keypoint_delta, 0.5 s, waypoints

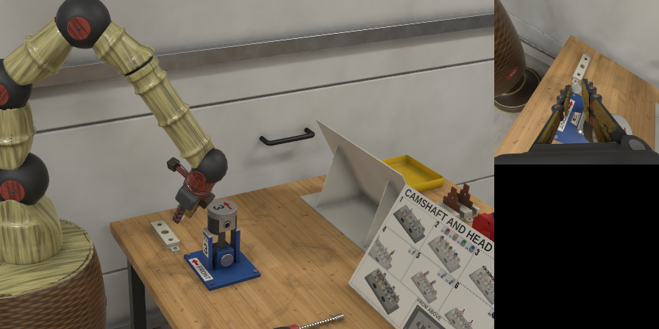R -147 926 1601, -28 78 56, 57 -33 75, 22. Base. Camera 1092, 1 44 90, 100 -2 0

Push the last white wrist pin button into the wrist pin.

R579538380466410571473431541 B500500500
